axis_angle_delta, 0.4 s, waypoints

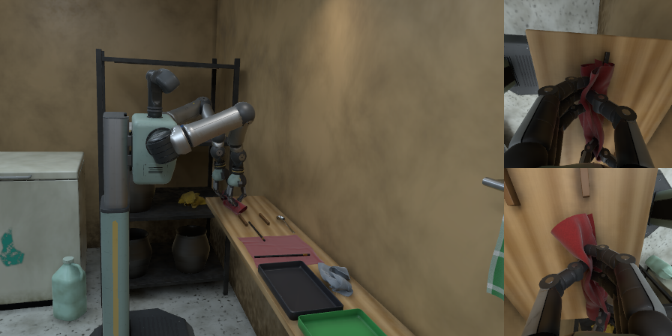R 448 34 42, 0 0 -100, -100 2 0, 0, tips 0 -5 143, 23 3 145, 0 12 148, -23 4 145. L 421 179 38, 18 -1 -98, 98 -2 18, 0, tips 0 5 143, 23 -5 145, 0 -11 147, -23 -3 145. Base. Camera -91 -1903 691, 29 93 -23, 96 -29 6

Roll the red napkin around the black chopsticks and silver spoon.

right position: 0.0 0.0 0.0; thumb: 0.0 0.6 -0.3; index: 0.0 0.0 0.0; middle: 0.0 -0.9 -0.3; ring: 0.0 0.0 0.0
left position: 0.0 0.0 0.0; thumb: 0.0 0.1 0.0; index: 0.0 -0.2 0.1; middle: 0.0 0.4 -0.1; ring: 0.0 -0.4 0.1
